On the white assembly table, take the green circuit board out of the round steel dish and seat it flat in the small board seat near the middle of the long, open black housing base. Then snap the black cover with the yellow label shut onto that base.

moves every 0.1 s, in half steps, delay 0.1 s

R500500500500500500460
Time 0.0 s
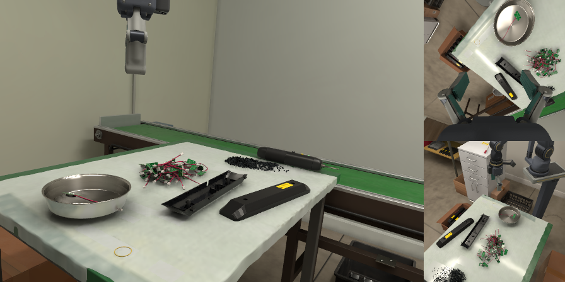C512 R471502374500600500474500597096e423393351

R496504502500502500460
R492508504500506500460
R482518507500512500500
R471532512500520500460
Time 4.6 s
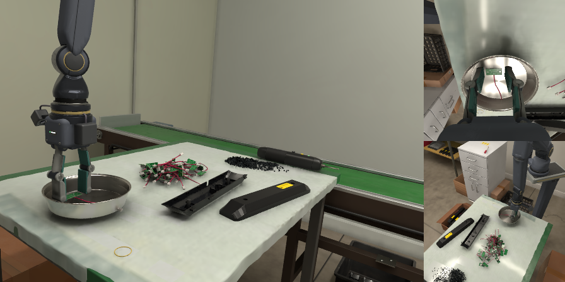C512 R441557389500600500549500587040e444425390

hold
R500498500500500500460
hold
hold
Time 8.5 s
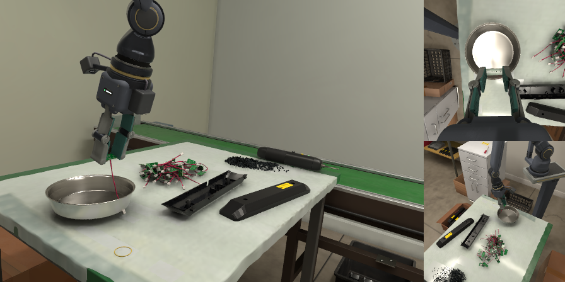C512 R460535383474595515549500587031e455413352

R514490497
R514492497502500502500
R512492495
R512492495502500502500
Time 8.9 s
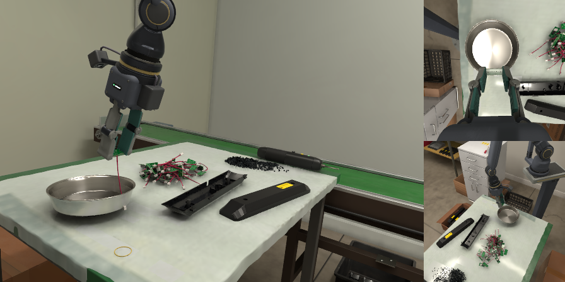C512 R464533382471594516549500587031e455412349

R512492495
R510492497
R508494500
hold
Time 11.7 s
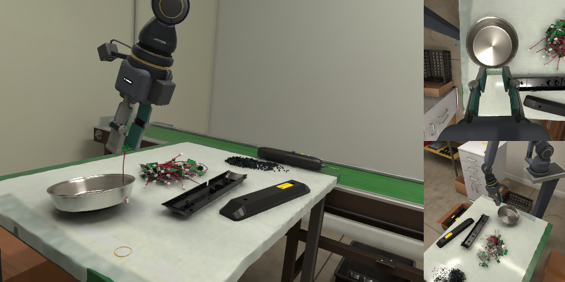C512 R467530381470594517549500587031e455412348

R502498500
hold
hold
hold
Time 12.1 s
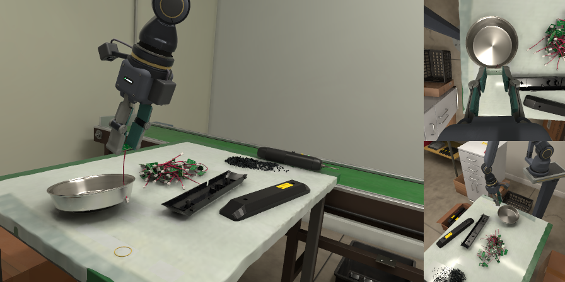C512 R467530381470594517549500587031e455412348

hold
R500498500
hold
R502498500
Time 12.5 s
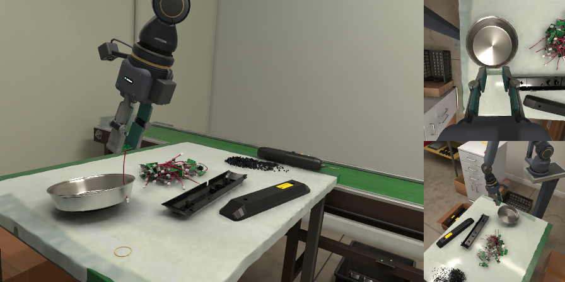C512 R467530381470594517549500587031e455412347

hold
hold
hold
R500498500
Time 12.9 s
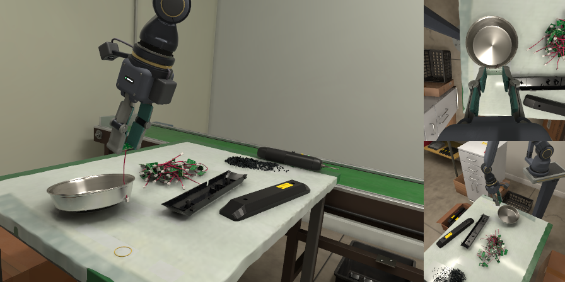C512 R467530381470594517549500587031e455412347

hold
R502498500
hold
hold
hold
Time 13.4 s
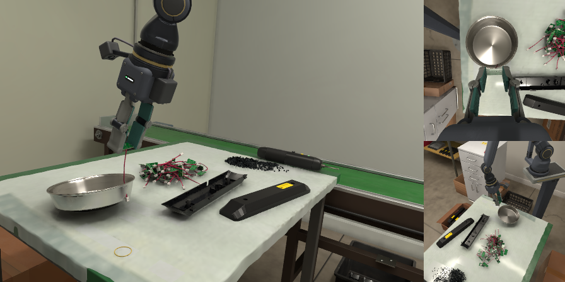C512 R467530381470594517549500587031e455412347

R500498500
hold
R502498500
hold
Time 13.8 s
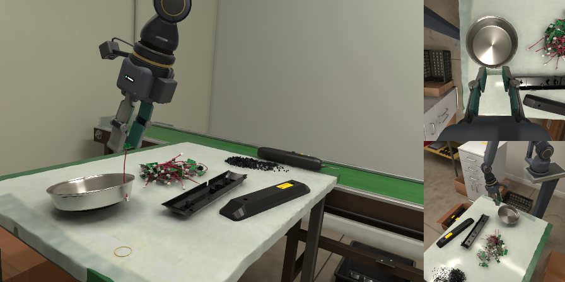C512 R467529381470594517549500587031e455412347

hold
hold
R500498500
hold
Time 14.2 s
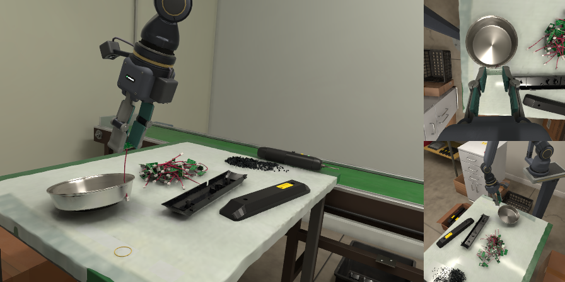C512 R468529381470594517549500587031e455412347

R502498500
hold
hold
R500498498
hold
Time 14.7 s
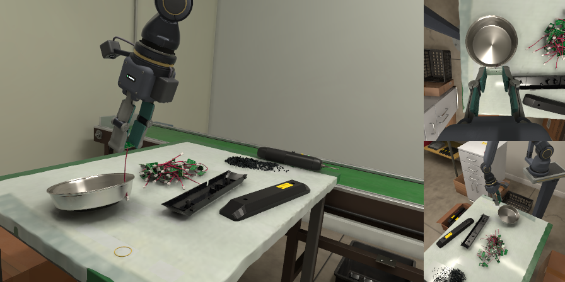C512 R468529381470594517549500587031e455412347

R502498500
hold
hold
hold
R500498500
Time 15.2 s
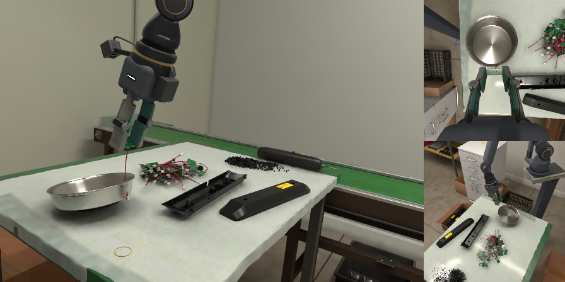C512 R468529381470594517549500587031e455412347

hold
hold
R502498500
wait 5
R500498498
hold
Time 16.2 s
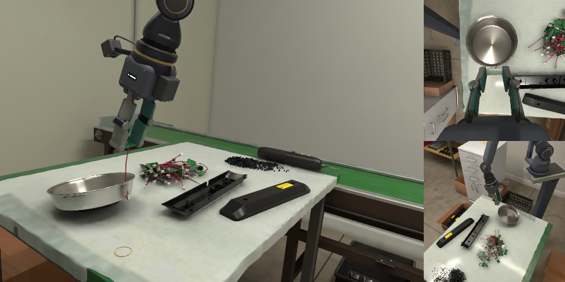C512 R468529381470594517549500587031e455411347

R502498500
hold
hold
hold
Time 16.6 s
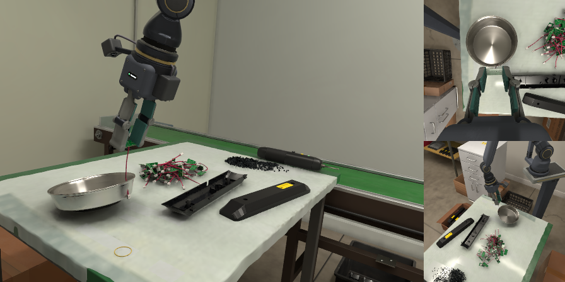C512 R468528380470594517549500587031e455411347

hold
R502498500
hold
hold
R500498498
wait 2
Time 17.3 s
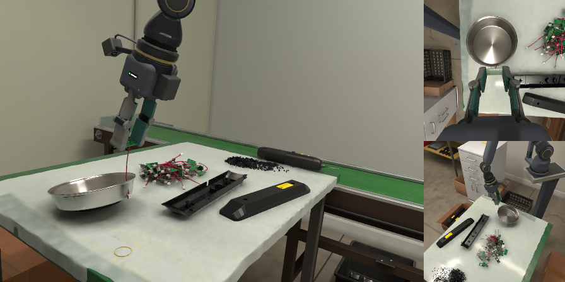C512 R469528380470594517549500587031e455411347

R502498500
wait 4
R500498500
hold
R502498500
hold
hold
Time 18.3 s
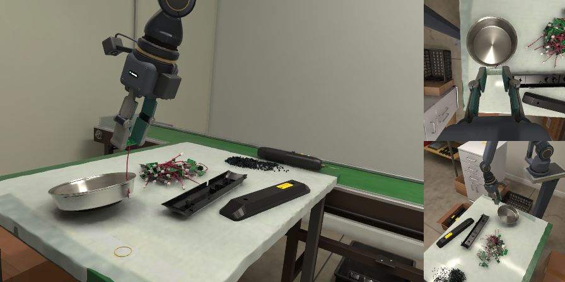C512 R469528380470594517549500587031e454411347

hold
hold
R500498500
hold
R502498500
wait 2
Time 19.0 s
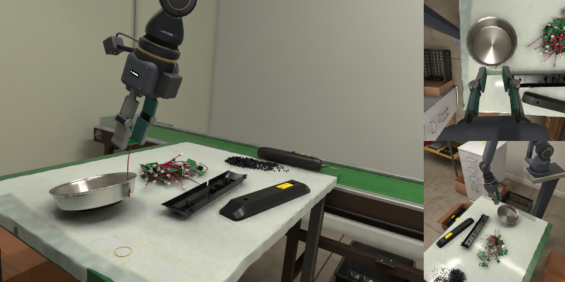C512 R469527380470594517549500587031e454411347

hold
R500498500
hold
R502498498
hold
R502498500
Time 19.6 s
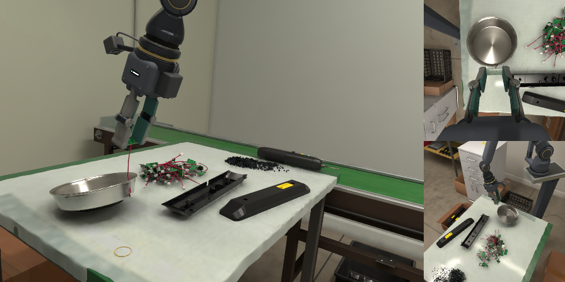C512 R469527380470594517549500587031e454411347

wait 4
R500498500
hold
R502498498
hold
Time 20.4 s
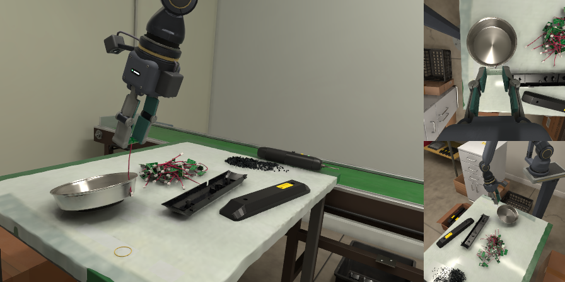C512 R470527380470594517549500587031e454411347

R502498500
hold
hold
hold
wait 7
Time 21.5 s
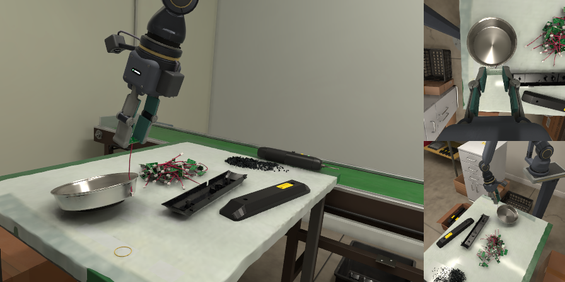C512 R470527380470594517549500587031e454411347

hold
hold
R502498500
hold
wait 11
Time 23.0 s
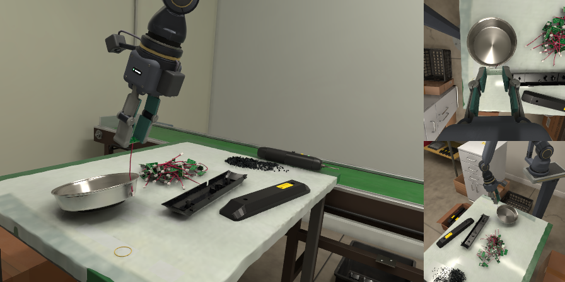C512 R470527380470594517549500587031e454411347

hold
R502498498
hold
hold
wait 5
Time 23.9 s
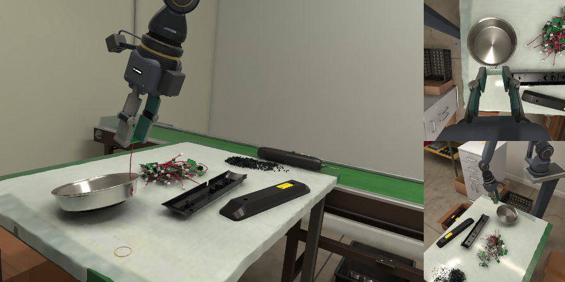C512 R470527380470594517549500587031e454411347

hold
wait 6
R502498500
hold
hold
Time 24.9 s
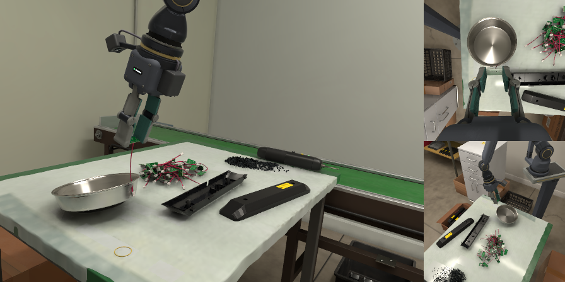C512 R470526380470594517549500587031e454411346

hold
hold
hold
hold
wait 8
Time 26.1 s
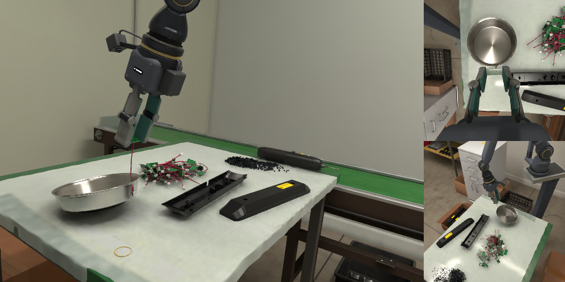C512 R471526380470594517549500587031e454411347

hold
hold
hold
R502498500
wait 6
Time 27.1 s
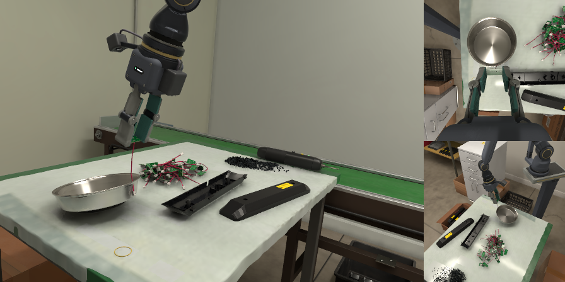C512 R471526380470594517549500587031e454411346

hold
hold
hold
hold
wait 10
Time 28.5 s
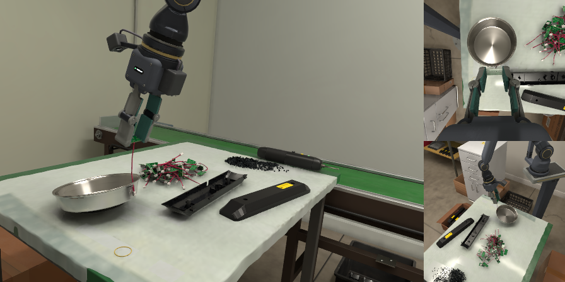C512 R471526380470594517549500587031e454411346

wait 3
R502500500
hold
hold
R500498498
hold
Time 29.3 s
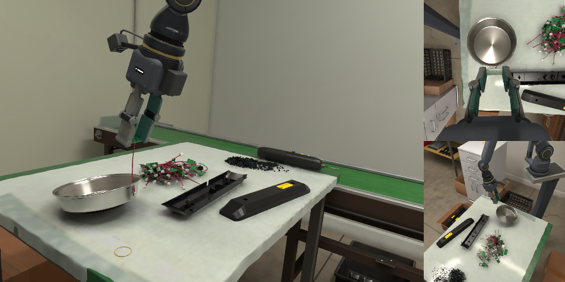C512 R471526380470594517549500587031e454411346

hold
hold
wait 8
R502500500
hold
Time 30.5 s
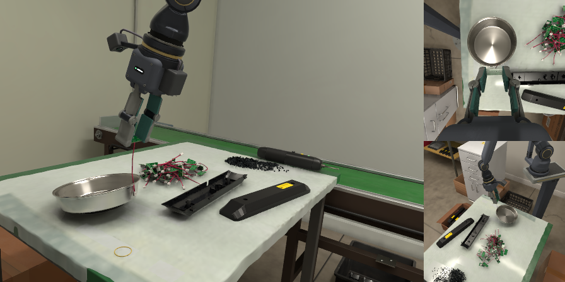C512 R471526380470594517549500587031e454411346

hold
R500498500
hold
hold
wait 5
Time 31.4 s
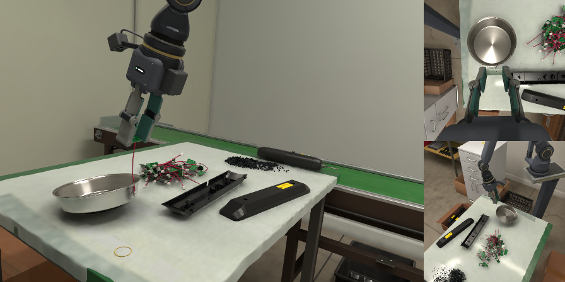C512 R471526380470594517549500587031e454411346

hold
hold
hold
hold
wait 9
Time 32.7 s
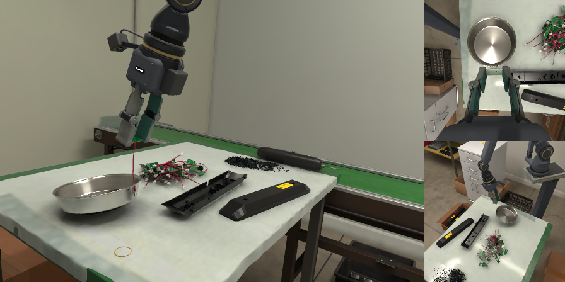C512 R471526380470594517549500587031e454411346

R502500500
hold
hold
R500498500
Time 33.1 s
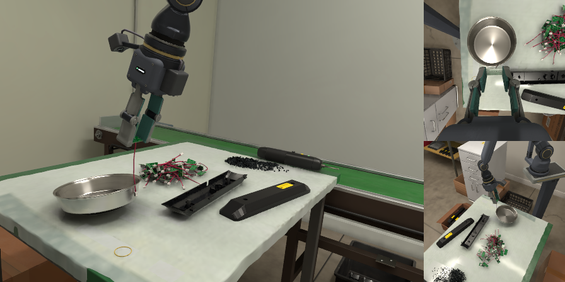C512 R471526380470594517549500587031e454411346

hold
hold
hold
hold
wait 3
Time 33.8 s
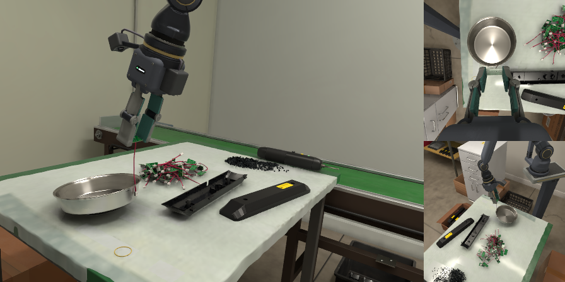C512 R471526380470594517549500587031e454411346

hold
hold
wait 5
R502500498
hold
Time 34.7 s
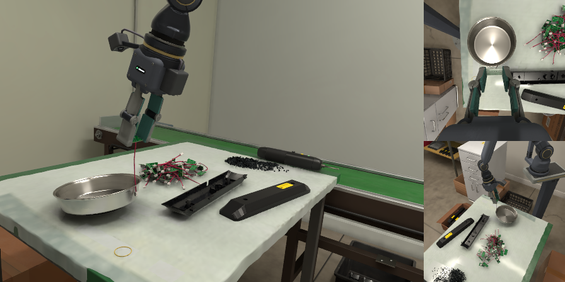C512 R471526380470594517549500587031e454411346

hold
hold
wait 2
R500498500
hold
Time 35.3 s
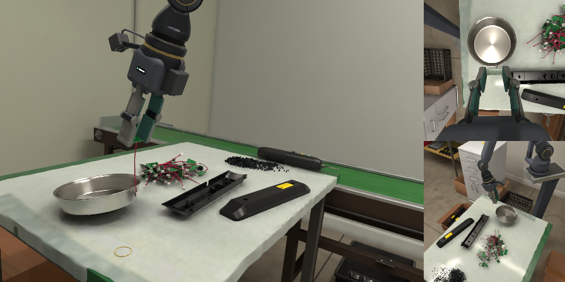C512 R472526379470594517549500587031e454411346

hold
hold
hold
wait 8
R502500500
